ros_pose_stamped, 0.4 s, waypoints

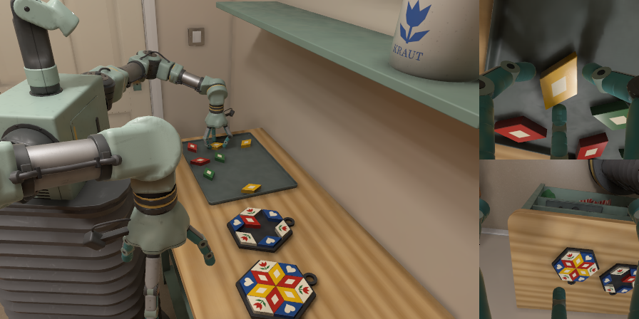R 355 -372 285, 0 0 -100, 0 100 0, 142, tips 0 -82 147, 71 41 147, -71 41 147. L 372 571 26, 0 0 -100, 97 -23 0, 55, tips 0 35 146, 31 -18 147, -31 -17 146. Base. Camera 468 -773 749, 0 86 -51, 100 2 4
right_pose: {position: {x: 0.3547, y: -0.3715, z: 0.2846}, orientation: {x: -0.001, y: -1.000, z: 0.000, w: 0.000}}
right_gripper: {position: 0.1421}
right_thumb: {thumb_x: 0.0000, thumb_y: -0.0818, thumb_z: 0.1467}
right_index: {index_x: 0.0707, index_y: 0.0408, index_z: 0.1467}
right_middle: {middle_x: -0.0707, middle_y: 0.0408, middle_z: 0.1467}
left_pose: {position: {x: 0.3716, y: 0.5712, z: 0.0258}, orientation: {x: -0.785, y: -0.620, z: -0.001, w: 0.001}}
left_gripper: {position: 0.0551}
left_thumb: {thumb_x: 0.0000, thumb_y: 0.0355, thumb_z: 0.1463}
left_index: {index_x: 0.0313, index_y: -0.0179, index_z: 0.1467}
left_middle: {middle_x: -0.0306, middle_y: -0.0174, middle_z: 0.1462}
base: {forward: 0.0000, left: 0.0000, turn_left: 0.000}

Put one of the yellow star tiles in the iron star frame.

right_pose: {position: {x: 0.3544, y: -0.3716, z: 0.2847}, orientation: {x: -0.001, y: -1.000, z: -0.001, w: 0.000}}
left_pose: {position: {x: 0.3714, y: 0.5711, z: 0.0245}, orientation: {x: -0.785, y: -0.620, z: -0.001, w: 0.001}}
left_gripper: {position: 0.0332}
left_thumb: {thumb_x: 0.0000, thumb_y: 0.0241, thumb_z: 0.1463}
left_index: {index_x: 0.0203, index_y: -0.0119, index_z: 0.1467}
left_middle: {middle_x: -0.0204, middle_y: -0.0123, middle_z: 0.1462}
base: {forward: 0.0000, left: 0.0001, turn_left: 0.000}
